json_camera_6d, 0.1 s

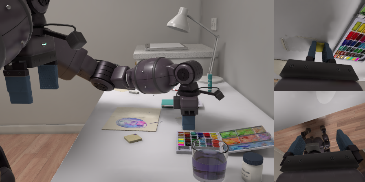R -195 -3 526, 3 97 25, -16 25 -95, 94. L 169 109 889, 4 97 25, -11 26 -96, 21. Camera 1005, -3 -97 -26
{"right": {"position": [-0.195, -0.003, 0.526], "rotation": [0.987, 0.009, -0.162, -0.159, 0.254, -0.954], "gripper": 0.094}, "left": {"position": [0.169, 0.109, 0.889], "rotation": [0.993, -0.010, -0.116, -0.110, 0.255, -0.961], "gripper": 0.021}}

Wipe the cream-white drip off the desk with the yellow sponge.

{"right": {"position": [-0.195, -0.003, 0.526], "rotation": [0.987, 0.009, -0.162, -0.159, 0.254, -0.954], "gripper": 0.094}, "left": {"position": [0.168, 0.100, 0.879], "rotation": [0.993, -0.010, -0.116, -0.110, 0.255, -0.961], "gripper": 0.021}}
